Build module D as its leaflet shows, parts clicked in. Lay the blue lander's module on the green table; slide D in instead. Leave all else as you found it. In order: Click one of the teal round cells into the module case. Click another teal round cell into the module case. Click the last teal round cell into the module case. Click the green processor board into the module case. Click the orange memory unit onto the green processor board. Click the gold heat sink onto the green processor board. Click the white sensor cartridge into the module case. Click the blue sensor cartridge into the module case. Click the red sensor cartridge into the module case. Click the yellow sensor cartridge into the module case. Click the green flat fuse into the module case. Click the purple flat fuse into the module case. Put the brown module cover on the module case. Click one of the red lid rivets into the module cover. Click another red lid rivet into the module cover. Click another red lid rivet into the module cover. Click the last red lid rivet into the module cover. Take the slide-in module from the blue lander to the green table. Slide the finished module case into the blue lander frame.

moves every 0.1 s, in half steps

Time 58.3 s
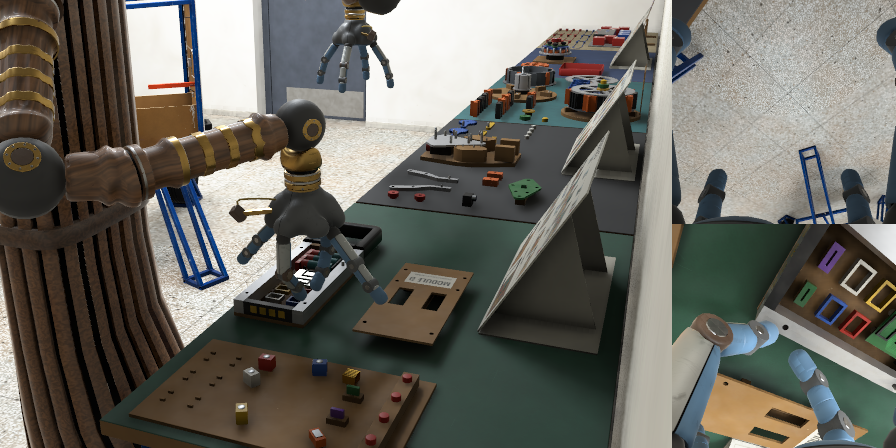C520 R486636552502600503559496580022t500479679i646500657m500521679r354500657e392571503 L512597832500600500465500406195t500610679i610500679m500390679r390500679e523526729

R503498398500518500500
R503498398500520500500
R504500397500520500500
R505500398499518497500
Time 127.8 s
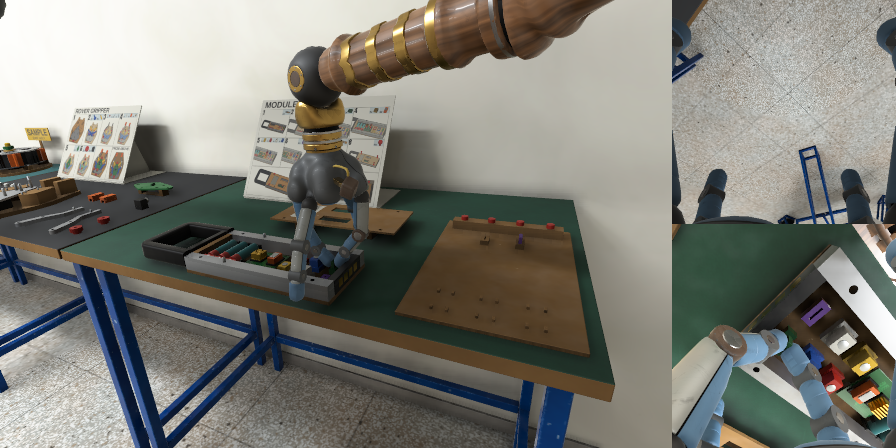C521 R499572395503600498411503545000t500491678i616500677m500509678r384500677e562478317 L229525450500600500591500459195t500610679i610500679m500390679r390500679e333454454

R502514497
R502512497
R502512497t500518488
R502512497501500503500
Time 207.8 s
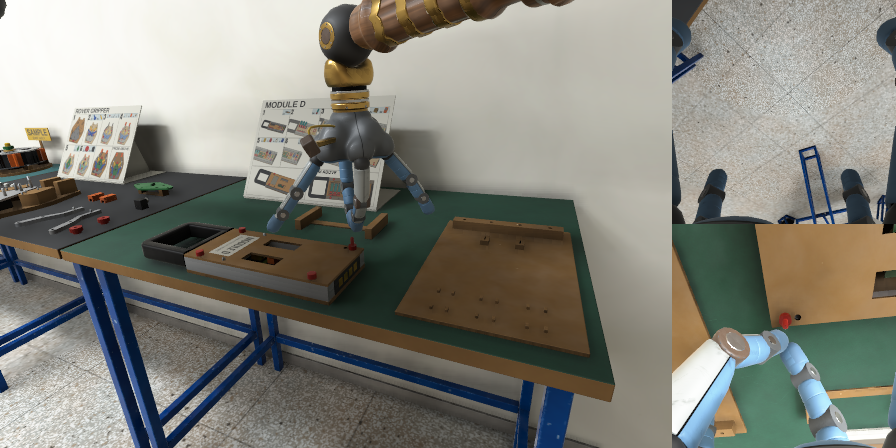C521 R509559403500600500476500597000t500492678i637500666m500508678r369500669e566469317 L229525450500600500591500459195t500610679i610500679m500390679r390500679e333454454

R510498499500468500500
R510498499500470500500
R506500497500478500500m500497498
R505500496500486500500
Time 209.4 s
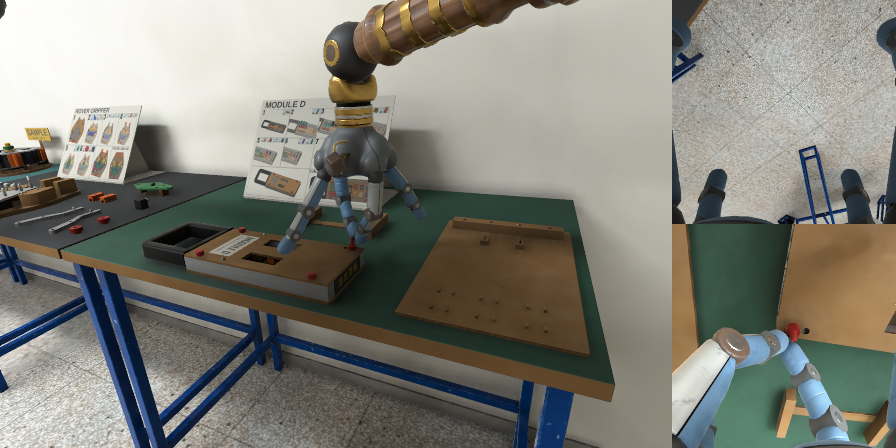C521 R509564402500600500452500588000t500492678i634500668m500508678r369500669e567467318 L229525450500600500591500459195t500610679i610500679m500390679r390500679e333454454

R487500490
R487498490
R489498491
R490500490m500498500
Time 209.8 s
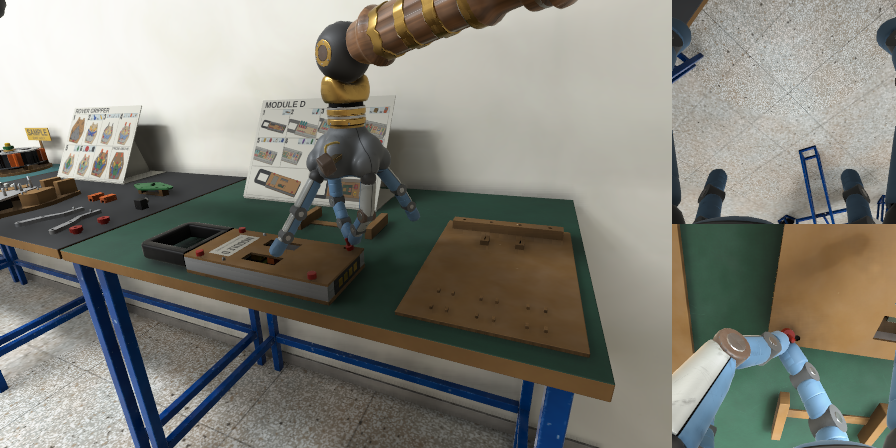C521 R507564401500600500452500588000t500493678i634500668m500506677r369500669e566468318 L229525450500600500591500459195t500610679i610500679m500390679r390500679e333454454

R488500489
R489502491t500501500
R489502491i505500496
R489502491t500498500m500502499r496500497
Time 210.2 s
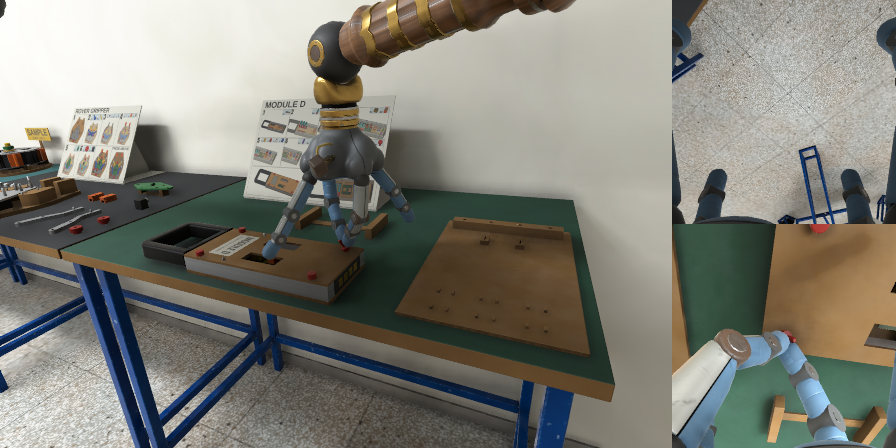C521 R504564399500600500452500588000t500493678i634500667m499507678r369500669e566469318 L229525450500600500591500459195t500610679i610500679m500390679r390500679e333454454

R491500492t500491501m501509501r490500492
R498488496t500485502i512500490m500514501r486500489
R505476498t500487501m500513501
R509470500i509500492
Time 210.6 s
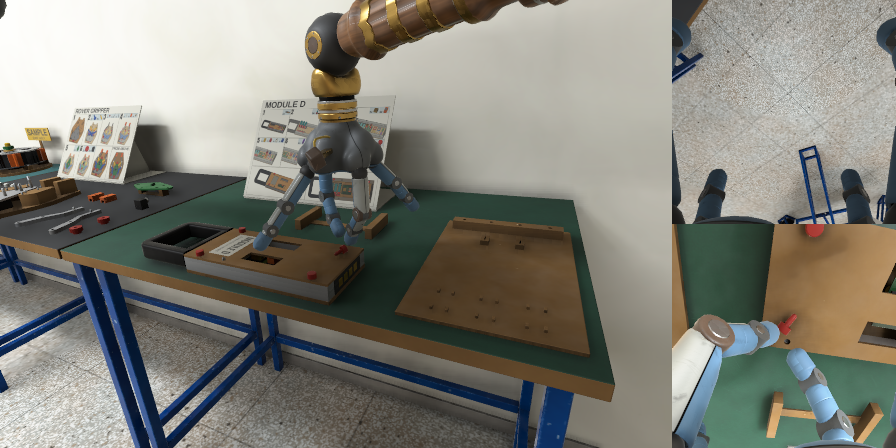C521 R504562399500600500452500588018t500480679i643500661m500518678r356500659e566468318 L229525450500600500591500459195t500610679i610500679m500390679r390500679e333454454

R508470502
R506482501
hold
Rt500501500
hold
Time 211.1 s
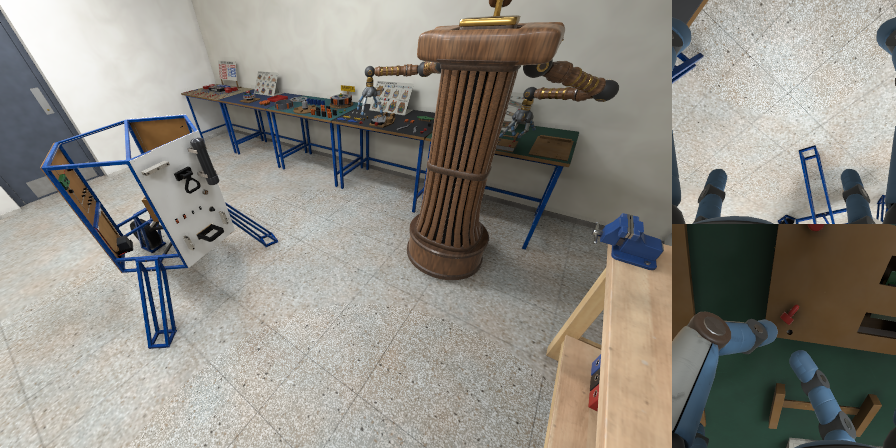C537 R817708766500600500470500595024t500478679i646500657m500522679r354500658e863616674 L557675869500600500581500442195t500610679i610500679m500390679r390500679e659604853

R499500496
R496508492500498500500
R493516489500496500500
R492520487500496500500
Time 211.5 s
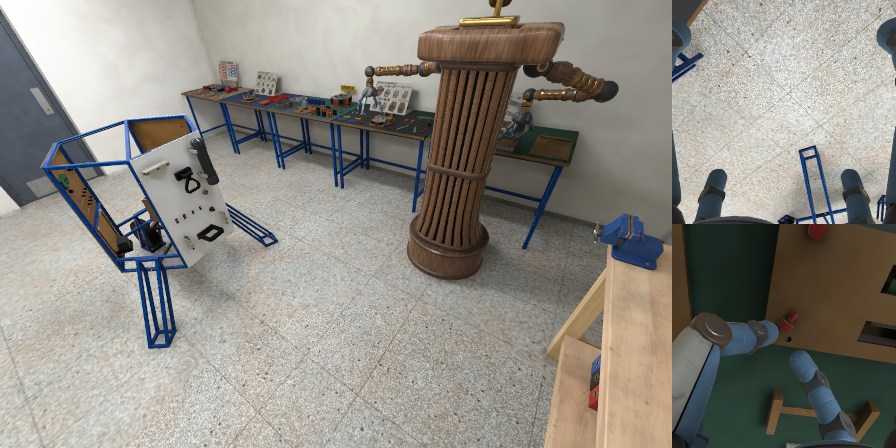C537 R816711764500600500468500595023t500479679i646500657m500522679r354500658e862617673 L557675869500600500581500442195t500610679i610500679m500390679r390500679e659604853

R492520487500496500500
R494518492e500502506
R497516495500498500500e499502508
R501514498
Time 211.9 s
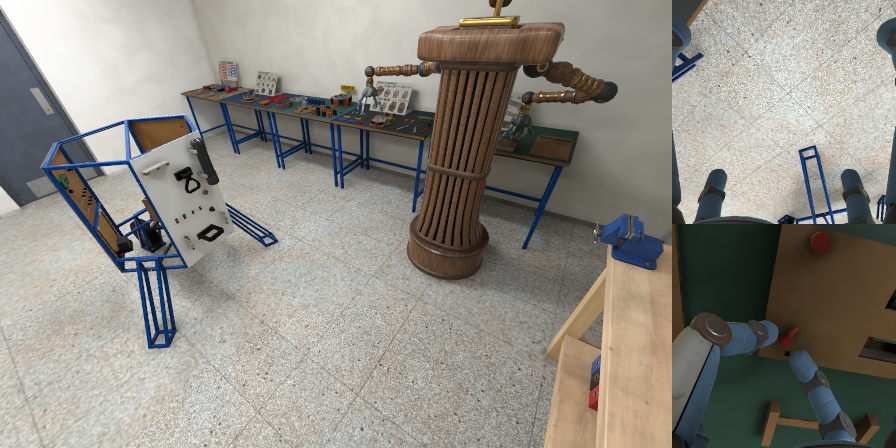C537 R815714763500600500466500594023t500479679i646500657m500522679r354500658e862618674 L557675869500600500581500442195t500610679i610500679m500390679r390500679e659604853

R501514498
R501514496
R501514496
hold
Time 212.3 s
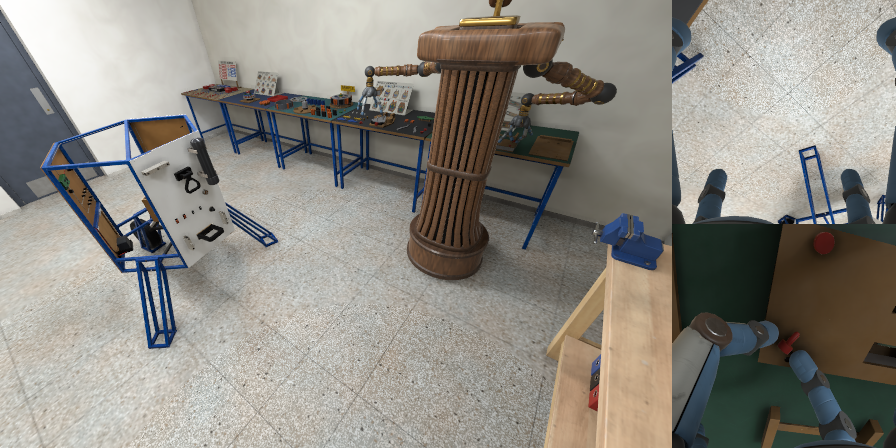C537 R815717763500600500466500594023t500479678i646500657m500522678r354500658e861620674 L557675869500600500581500442195t500610679i610500679m500390679r390500679e659604853

R499506497t500502500m500498500
Rt500504500m500496500
hold
Rt500504501m500496501
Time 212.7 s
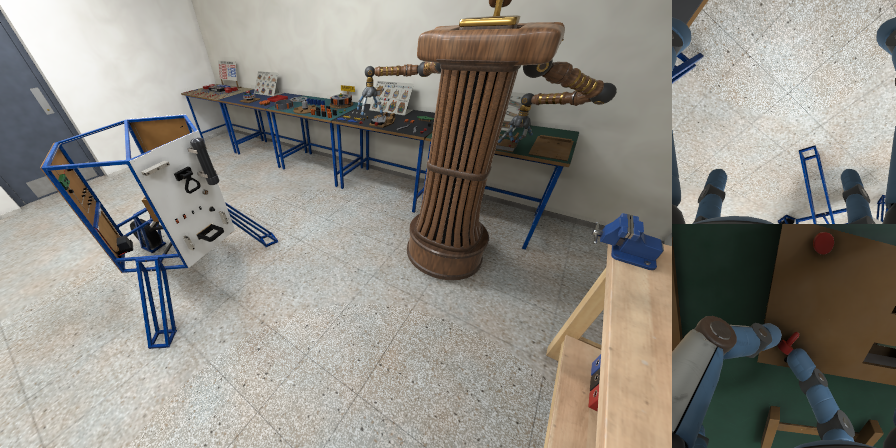C537 R815717763500600500466500594016t500483678i646500657m500518678r354500658e861620674 L557675869500600500581500442195t500610679i610500679m500390679r390500679e659604853

Rt500504501m500496501
Rt500504500m500496500
Rt500505500m500495500
Rt500502499m500497499
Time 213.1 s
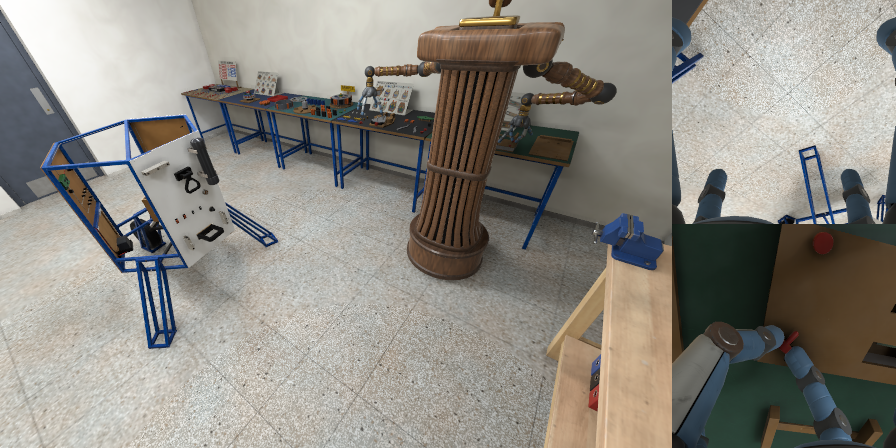C537 R815717763500600500466500594009t500486680i646500657m500515679r354500658e861620674 L557675869500600500581500442195t500610679i610500679m500390679r390500679e659604853

Rt500505496i496500504m500492495r504500503
Rt500509494i493500506m500486492r508500506
Rt500510494i493500506m500485491r508500506
Ri492500506m500486492r508500506
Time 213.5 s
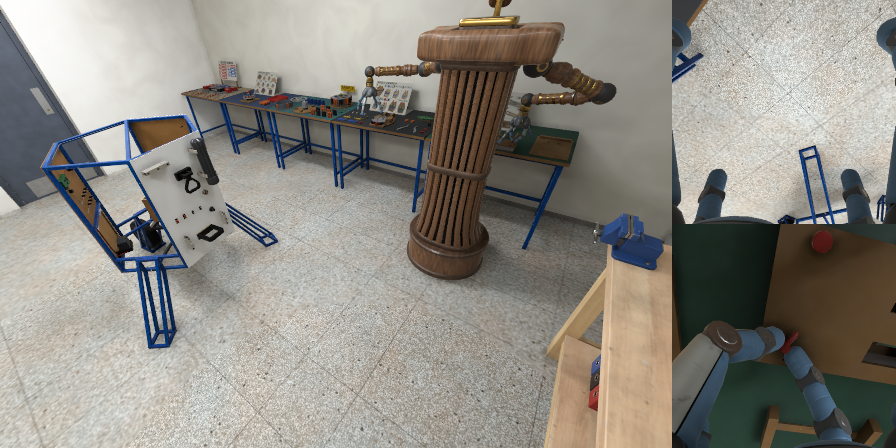C537 R815717764500600500466500594008t500487678i640500663m500514678r362500663e861620674 L557675869500600500581500442195t500610679i610500679m500390679r390500679e659604853

Ri492500506r508500506
Ri492500506r508500505
Ri492500505r508500505
Ri492500505r508500505
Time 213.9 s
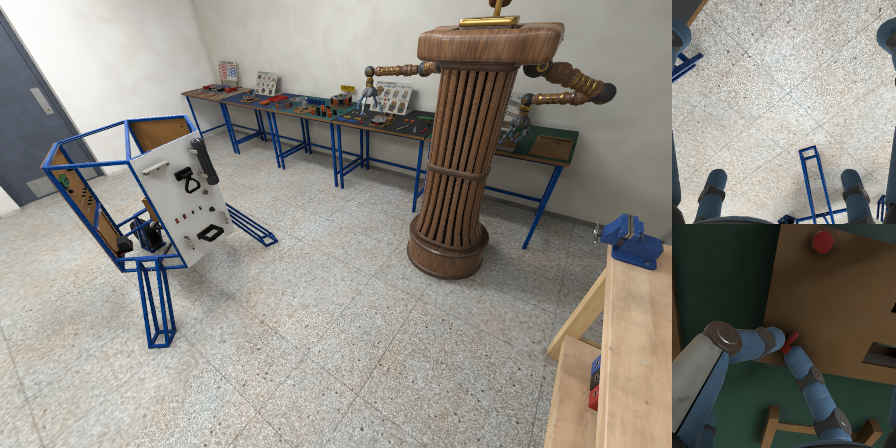C537 R815717763500600500466500594007t500487678i630500670m500514678r371500670e861620674 L557675869500600500581500442195t500610679i610500679m500390679r390500679e659604853

Ri492500505r508500504
R501502496i492500505r508500504
R504488493i493500504r507500504
R509472490500502500500
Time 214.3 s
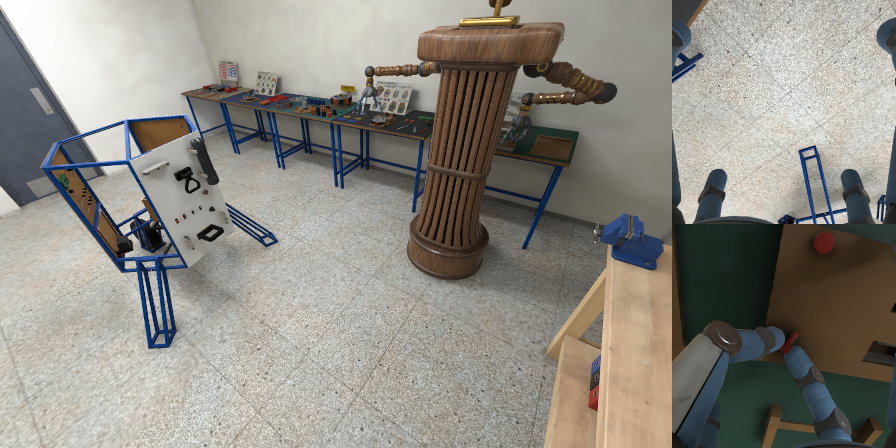C537 R815716763500600500466500594008t500487678i622500675m500514678r380500674e861619673 L557675869500600500581500442195t500610679i610500679m500390679r390500679e659604853

R525468481500510500500r505500503
R544474468500518500500
R563484456500528500500
R575494447500534500500e497486427
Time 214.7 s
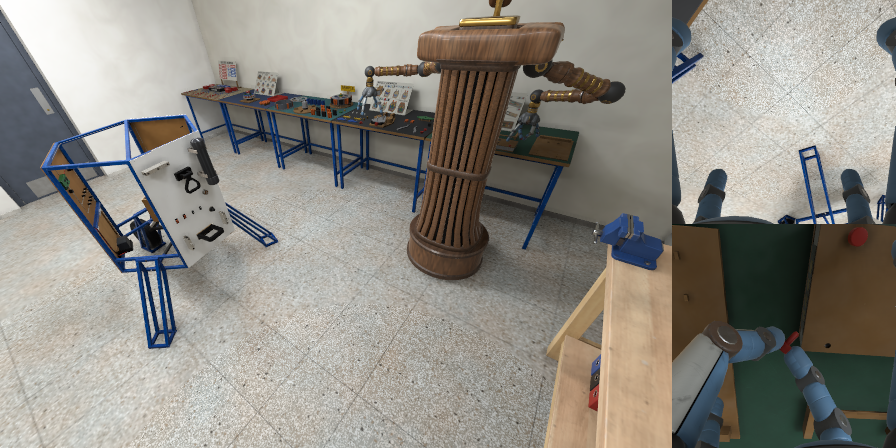C537 R826711755500600500483500599008t500487678i620500676m500514678r384500677e862616662 L557675869500600500581500442195t500610679i610500679m500390679r390500679e659604853

R580500444500536500500e493488426
R581500445500536500500e490492429
R581500445500536500500e487494432
R582500443501536498500e485492436
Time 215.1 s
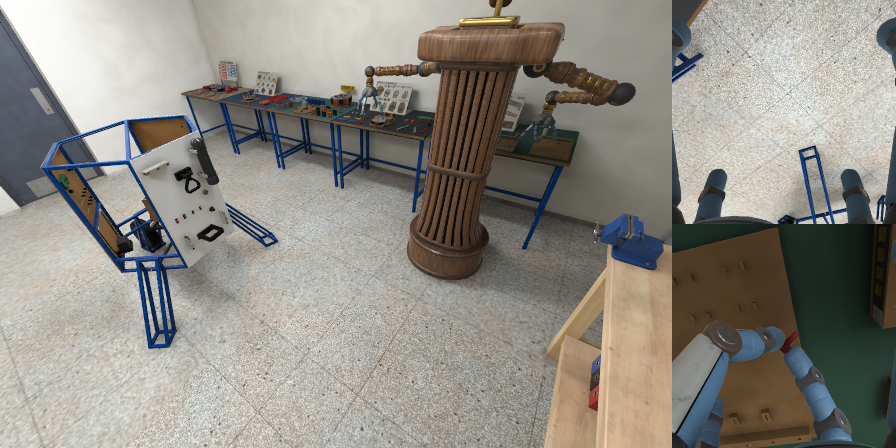C537 R845711743500600500511500599007t500487678i620500676m500514678r384500677e860614645 L557675869500600500581500442195t500610679i610500679m500390679r390500679e659604853

R582500443499536497500
R582498443498536499500
R581498445500536500500
R579502446501536498500
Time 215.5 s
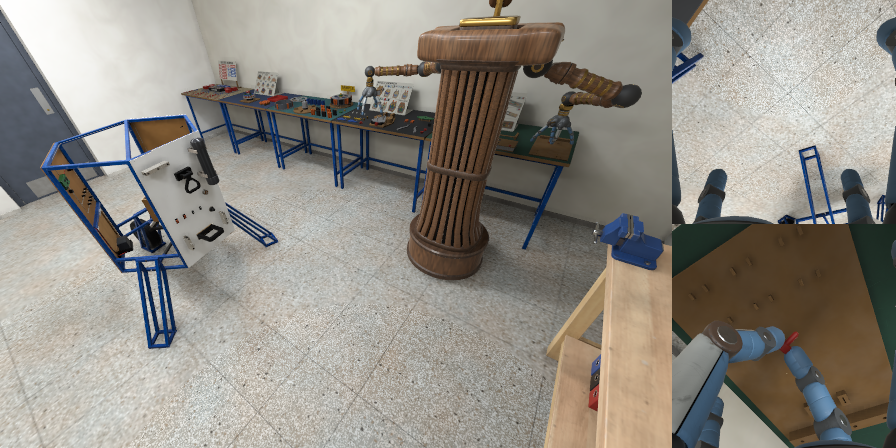C537 R863711731500600500539500592007t500487678i620500676m500514678r384500677e855613632 L557675869500600500581500442195t500610679i610500679m500390679r390500679e659604853

R573504451501536498500e485498468
R568508453500534500500e487500475
R568518453500524500500e489504482
R566528454501514498500e492506487
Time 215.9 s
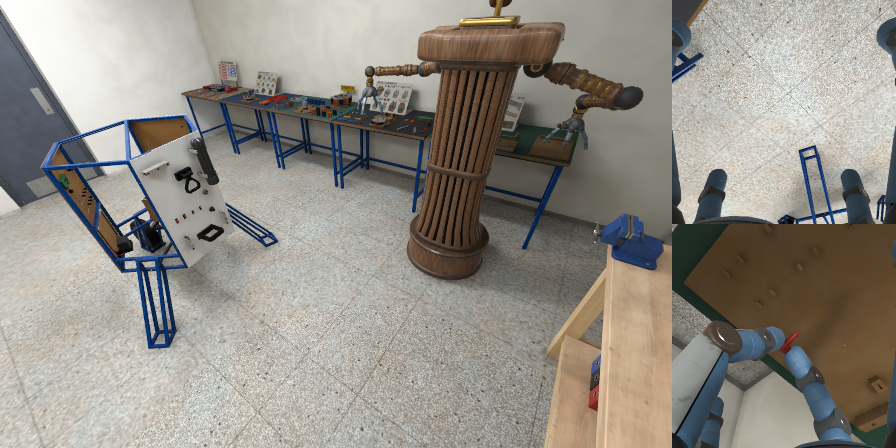C537 R879714721499600500558500581007t500487678i620500676m500514678r384500677e852613625 L557675869500600500581500442195t500610679i610500679m500390679r390500679e659604853

R550526464499508497500
R531520477499506497500
R515512488
R504504495
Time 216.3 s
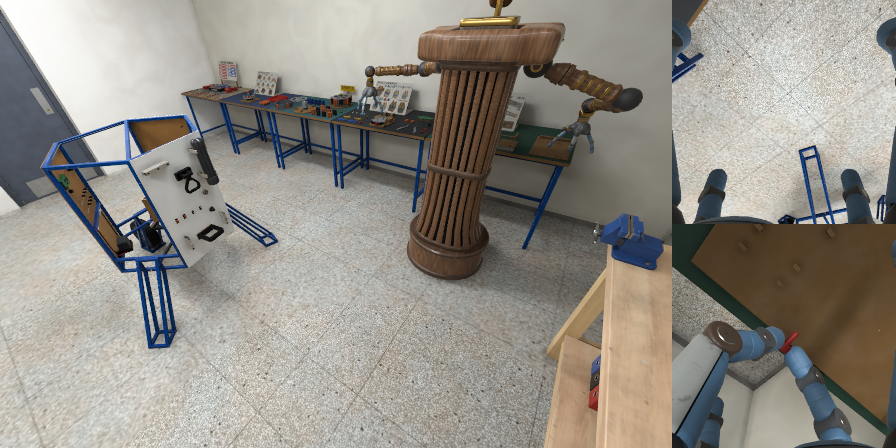C537 R885718717500600500561500579007t500487678i620500676m500514678r384500677e851614624 L557675869500600500581500442195t500610679i610500679m500390679r390500679e659604853

hold
hold
hold
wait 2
R496500499
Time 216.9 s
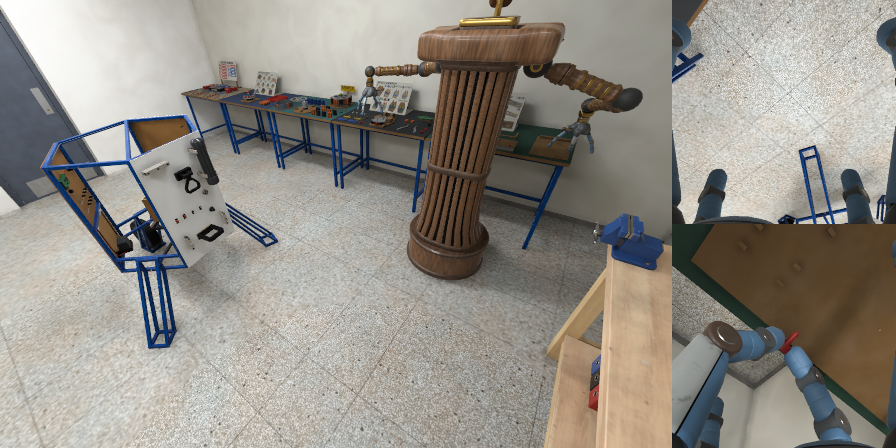C537 R885718717501600500561500579007t500487678i620500676m500514678r384500677e851614624 L557675869500600500581500442195t500610679i610500679m500390679r390500679e659604853

hold
R498498499
hold
hold
R499510497
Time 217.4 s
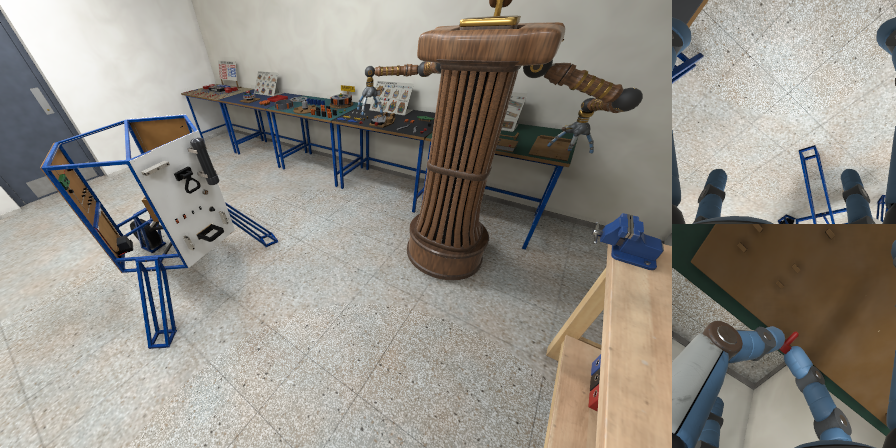C537 R885718717501600500561500579007t500487678i620500676m500514678r384500677e851615624 L557675869500600500581500442195t500610679i610500679m500390679r390500679e659604853

R499522497501500503500
R499524497
R499520497
R501514498
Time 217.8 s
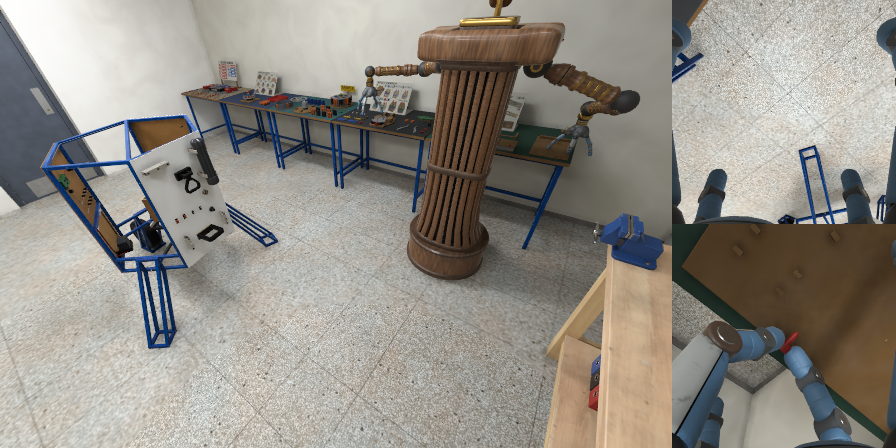C537 R885723717499600500561500579007t500487678i620500676m500514678r384500677e850618625 L557675869500600500581500442195t500610679i610500679m500390679r390500679e659604853

R500510500
R498506499
hold
hold
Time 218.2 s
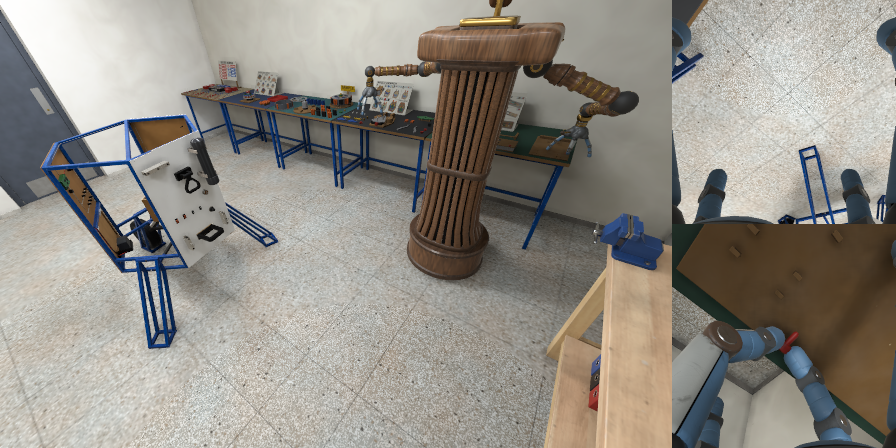C537 R885725717499600500561500579007t500487678i620500676m500514678r384500677e850618625 L557675869500600500581500442195t500610679i610500679m500390679r390500679e659604853

R501498498t500504498m500493496
Rt500499500m500499500
Rm500501500
Rt500499500m500502500
Rt500498499m500502499
